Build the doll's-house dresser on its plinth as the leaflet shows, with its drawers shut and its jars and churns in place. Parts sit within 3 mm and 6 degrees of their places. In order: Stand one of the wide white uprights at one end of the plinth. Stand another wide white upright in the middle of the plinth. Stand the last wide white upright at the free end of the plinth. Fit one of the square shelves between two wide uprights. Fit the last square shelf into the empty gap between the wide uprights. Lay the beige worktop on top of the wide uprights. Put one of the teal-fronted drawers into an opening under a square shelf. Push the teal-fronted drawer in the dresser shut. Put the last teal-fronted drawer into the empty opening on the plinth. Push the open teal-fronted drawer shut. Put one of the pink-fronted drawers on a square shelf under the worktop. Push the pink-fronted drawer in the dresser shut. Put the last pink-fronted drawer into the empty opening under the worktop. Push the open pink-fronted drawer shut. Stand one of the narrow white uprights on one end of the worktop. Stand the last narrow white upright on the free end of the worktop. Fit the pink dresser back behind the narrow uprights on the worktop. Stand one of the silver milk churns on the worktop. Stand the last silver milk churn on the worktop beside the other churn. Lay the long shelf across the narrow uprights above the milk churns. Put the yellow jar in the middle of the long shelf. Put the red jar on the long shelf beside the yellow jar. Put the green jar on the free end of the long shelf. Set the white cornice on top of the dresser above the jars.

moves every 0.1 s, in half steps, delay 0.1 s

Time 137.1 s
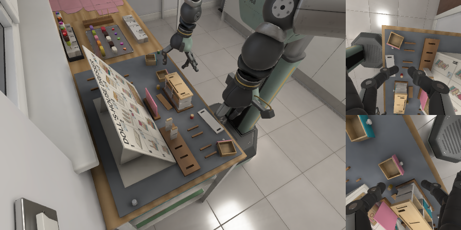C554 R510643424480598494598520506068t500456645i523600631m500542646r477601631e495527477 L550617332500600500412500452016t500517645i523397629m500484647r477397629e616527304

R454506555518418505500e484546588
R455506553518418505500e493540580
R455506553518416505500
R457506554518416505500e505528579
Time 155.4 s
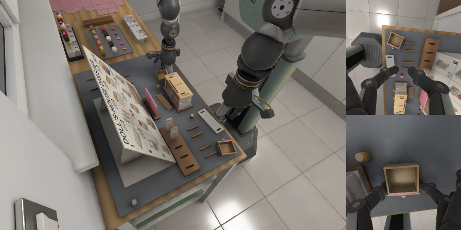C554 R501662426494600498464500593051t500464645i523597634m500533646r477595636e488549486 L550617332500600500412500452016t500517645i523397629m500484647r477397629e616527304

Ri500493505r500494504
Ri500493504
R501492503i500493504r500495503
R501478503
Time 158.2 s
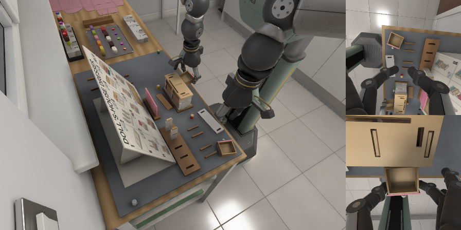C554 R527647409507599507445498584051t500464645i523578645m500533646r477581644e494540462 L550617332500600500412500452016t500517645i523397629m500484647r477397629e616527304

R500494504
R500496504499500502500
R498498504497500505500
R497502501495500506500
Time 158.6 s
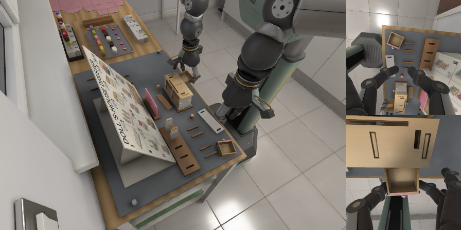C554 R527647409507600507445498584051t500464645i523578645m500533646r477581644e494539462 L550617332500600500412500452016t500517645i523397629m500484647r477397629e616527304

R496504498493502510500
R495504497491504513500
R498502499495504511500
hold
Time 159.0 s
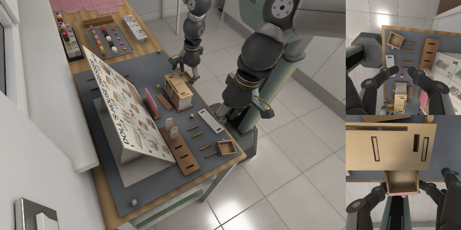C554 R525647408500600502446498584051t500464645i523578645m500533646r477581644e494539462 L550617332500600500412500452016t500517645i523397629m500484647r477397629e616527304

hold
hold
R506500505
R512500508499498502500
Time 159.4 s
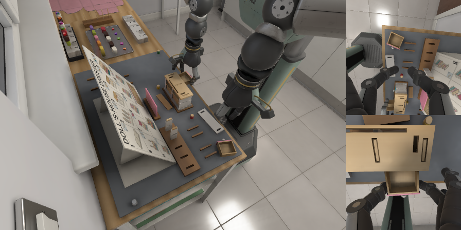C554 R525648408498600502447498585051t500464645i523578645m500533646r477581644e494539461 L550617332500600500412500452016t500517645i523397629m500484647r477397629e616527304

R515500510500498500500
R517498511503498495500
R515494510506498488500
R512492508508498484500
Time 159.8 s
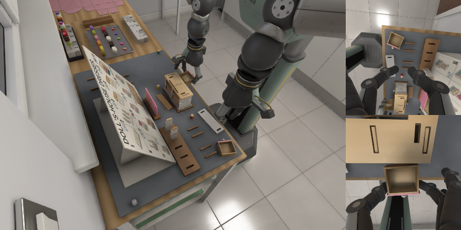C554 R529648410500600503446498584051t500464645i523578645m500533646r477581644e494539461 L550617332500600500412500452016t500517645i523397629m500484647r477397629e616527304

R508494506506498488500
hold
hold
hold
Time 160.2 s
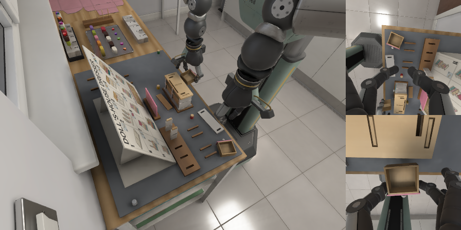C554 R530647411507599507445498583051t500464645i523578645m500533646r477581644e493540462 L550617332500600500412500452016t500517645i523397629m500484647r477397629e616527304

R493498496499502502500
R487498491
R486498493
R488500496
R492498498
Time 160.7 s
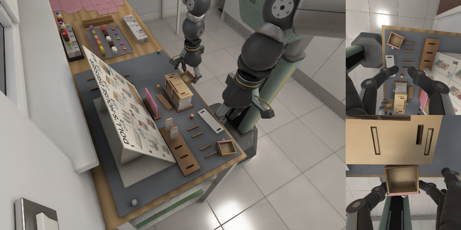C554 R528647409507600507446498584051t500464645i523578645m500533646r477581644e494540462 L550617332500600500412500452016t500517645i523397629m500484647r477397629e616527304

R498496504
R499494506
hold
R499498502498500504500
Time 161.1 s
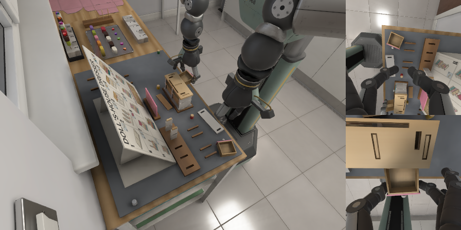C554 R526646409507600507446498584051t500464645i523578645m500533646r477581644e494540463 L550617332500600500412500452016t500517645i523397629m500484647r477397629e616527304

R497502501495502506500
R496504498492504512500
R495504497491504513500
R498502499495502511500
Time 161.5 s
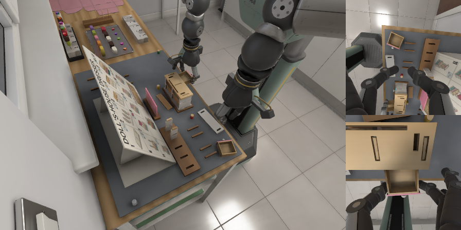C554 R525647408502600503447498585051t500464645i523578645m500533646r477581644e493540463 L550617332500600500412500452016t500517645i523397629m500484647r477397629e616527304

R500500500498502504500
hold
hold
R497498501495504504500
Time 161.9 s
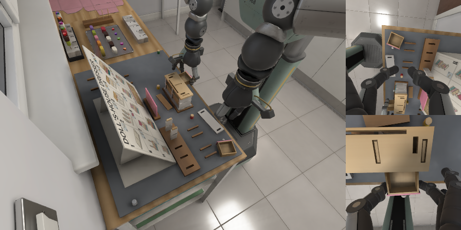C554 R525647408498600501448498586051t500464645i523578645m500533646r477581644e494539462 L550617332500600500412500452016t500517645i523397629m500484647r477397629e616527304

R493500496494508508500
R489500495494508508500
R488502494496506507500
R484500492
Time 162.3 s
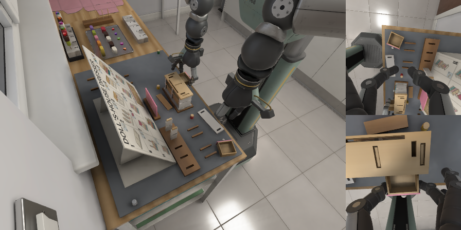C554 R523647406494600498452499588051t500464645i523578645m500533646r477581644e494539462 L550617332500600500412500452016t500517645i523397629m500484647r477397629e616527304

R482500491e501496498
R487498495
hold
hold
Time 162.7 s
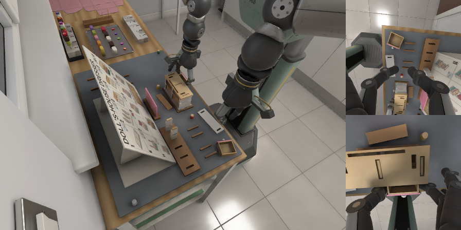C554 R520648404492600497453499588051t500464645i523578645m500533646r477581644e494539461 L550617332500600500412500452016t500517645i523397629m500484647r477397629e616527304

R501498503
Rt500509499m500487498r500499500
Rt500503500m500496500
Rt500499500m500501500r500501500
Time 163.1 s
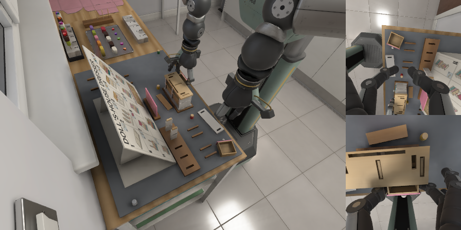C554 R520648404492600497453499588052t500464645i523578645m500533646r477581644e494539461 L550617332500600500412500452016t500517645i523397629m500484647r477397629e616527304

Rr500501500
Rt500499500
Rt500499500m500500499
Rt500497500m500503500
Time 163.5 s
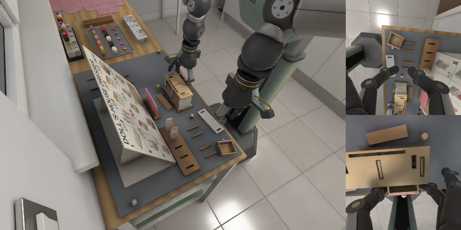C554 R520648404492600497453499588055t500462645i523578645m500535647r477582644e494539461 L550617332500600500412500452016t500517645i523397629m500484647r477397629e616527304

Rt500493500i500508496m500507500r500507496
Rt500492499i500515491m500507500r500511493
Rt500495500i500516490r500512492
Rt500498500i500515490r500511492
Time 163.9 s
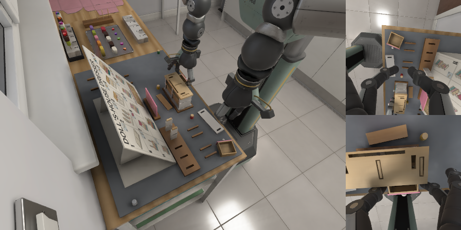C554 R520648404492600497453499588066t500457645i523587640m500541646r477588640e494539461 L550617332500600500412500452016t500517645i523397629m500484647r477397629e616527304

Ri500512492r500511491
R503498504i500508494r500509493
R515498510
R528500516i500502498
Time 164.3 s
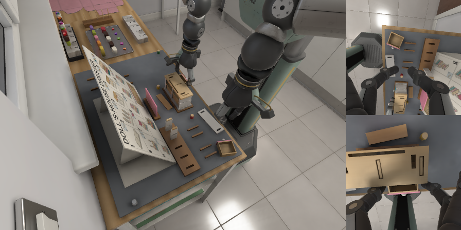C554 R520648405492600497453499588069t500456645i523601631m500542646r477601631e494539461 L550617332500600500412500452016t500517645i523397629m500484647r477397629e616527304

R529500522r500501499
R520500526
R503500533
R486500536
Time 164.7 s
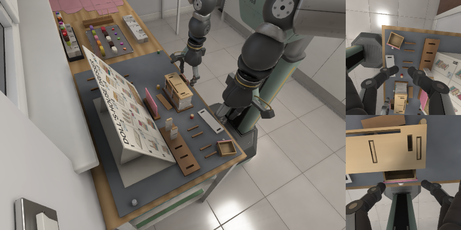C554 R525648409492600497453499588069t500456645i523602629m500542646r477602629e494539462 L550617332500600500412500452016t500517645i523397629m500484647r477397629e616527304

R479500523
R478500504
R477500493
R477498488
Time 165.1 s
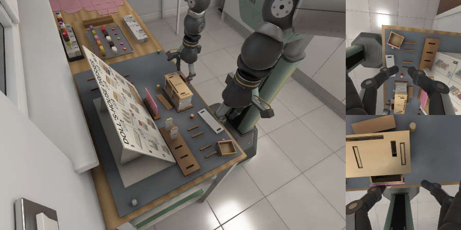C554 R520648412492600497453499588069t500456645i523602629m500542646r477603629e492539467 L550617332500600500412500452016t500517645i523397629m500484647r477397629e616527304

R482498491
R487498495
hold
hold
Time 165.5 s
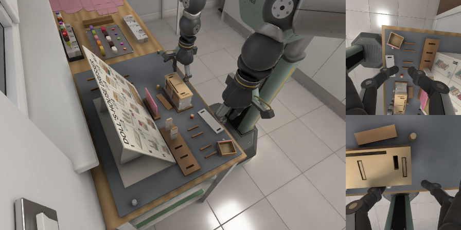C554 R517648410492600497453499588069t500456645i523602629m500542646r477603629e492539468 L550617332500600500412500452016t500517645i523397629m500484647r477397629e616527304

hold
R515490510 L505510503498504499500t500503500m500498500
R527478518500504500500 L509524505496508500500t500507500m500494500
R521462529498518499500e502474521 L515542506492512498500t500510500m500491500
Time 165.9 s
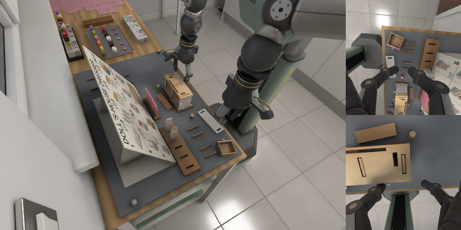C554 R519647411492600497453499589069t500456645i523602629m500542646r477603629e492539468 L551619332501600499411500454018t500518645i523397629m500483647r477397629e616528304

R507450539497534496500e501468546 L521556506488516496500t500512500m500489500
R482440553497556496500e497470577 L523566507486520497500t500512500m500488500
R456436563496576494500e499474603 L524572510486522497500t500513500m500488500
R434442563496584494500e502482611 L525572508487522495500t500513500m500488500
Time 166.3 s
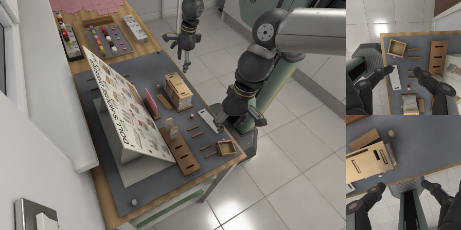C554 R518635420493600497484502599069t500456645i523602629m500542646r477603629e492533478 L555631332502600490406499466042t500530645i523397629m500471647r477397629e611531304

R421454563497586492500e507494605 L525572508487520495500m500491500
R416458563499586493500e513490594 L521568506488518496500
R417460565500584496500e522480581 L518558505491516495500
R420460569500584496500e523486577 L514544503495510497500
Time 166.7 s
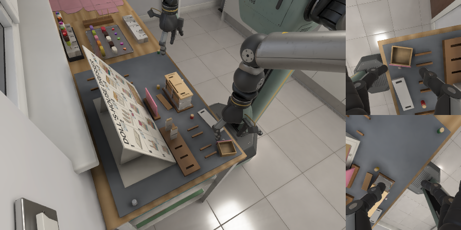C554 R500625434498600498548503588069t500456645i523602629m500542646r477603629e494529502 L560647333504598481402500481062t500540645i523397629m500461647r477397629e603537304

R429462569500578496500e521500569 L508530502
R445470559502562496500e517498547 L504514502
R462480543504544497500e515486523
R480488521503524499500e510484507
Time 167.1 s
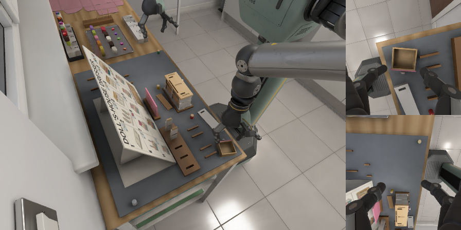C554 R486619447501600499585500552069t500456645i523602629m500542646r477603629e499528517 L561653334504598479401501483063t500541645i523397629m500461647r477397629e599540304

hold
hold
hold
hold
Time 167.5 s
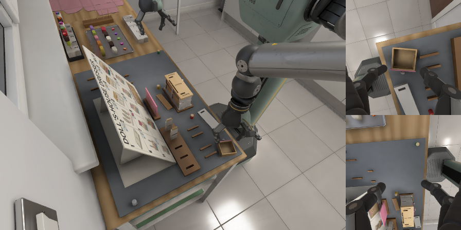C554 R484618449501600499589499546069t500456645i523602629m500542646r477603629e500526518 L561653333504598480401500483063t500541645i523397629m500461647r477397629e599540304

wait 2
R503500499
hold
R503498499
hold
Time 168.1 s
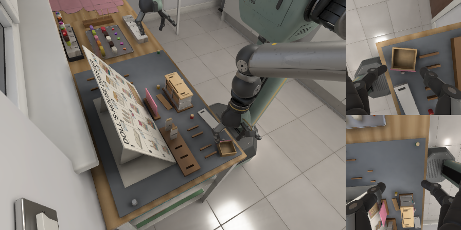C554 R485618449501600500589499547069t500456645i523602629m500542646r477603629e500526518 L561653333504598480401500483063t500541645i523397629m500461647r477397629e599540304

hold
L502514501
L503530499498502499500
L503536499
L500534500500500500500e490532497
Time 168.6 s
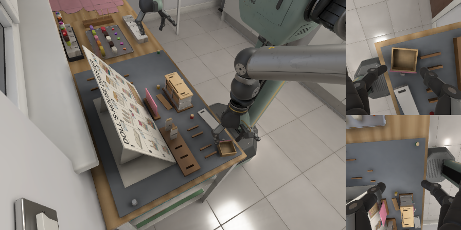C554 R485618449501600500588499547069t500456645i523602629m500542646r477603629e500526518 L561656333504598479401501484063t500541645i523397629m500461647r477397629e597542305

L502530501e496534495
R504498502 L504522500e500530496
L503510499e498516499
Le497504501
